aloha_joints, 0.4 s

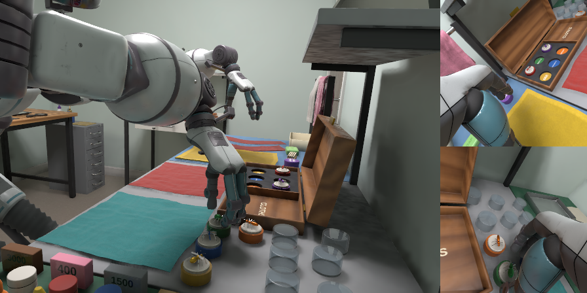R joints 133 54 -104 128 60 -106 130, 639 -256 835, 0 0 -100, 54 -84 0, 61, tips 21 17 153, 30 99 155, 5 99 154. L joints 102 77 -52 112 95 -70 -6, 678 376 967, 0 0 -100, -77 64 0, 119, tips 22 14 152, 30 -130 154, 6 -130 154. Torso joints 290. Camera 648 -844 1096, -3 98 -22, 100 5 6
[1.788, 1.342, -0.901, 1.959, 1.656, -1.214, -0.110, 1.00, 0.022, 0.014, 0.152, 0.030, -0.130, 0.154, 0.006, -0.130, 0.154, 2.317, 0.944, -1.811, 2.241, 1.054, -1.848, 2.262, 0.51, 0.021, 0.017, 0.153, 0.030, 0.099, 0.155, 0.005, 0.099, 0.154, 0.290]

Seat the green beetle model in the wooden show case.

[1.782, 1.343, -0.904, 1.959, 1.654, -1.208, -0.112, 1.00, 0.022, 0.014, 0.152, 0.030, -0.130, 0.154, 0.006, -0.130, 0.154, 2.276, 0.938, -1.838, 2.233, 1.006, -1.821, 2.283, 0.52, 0.021, 0.018, 0.153, 0.030, 0.099, 0.155, 0.006, 0.098, 0.154, 0.293]
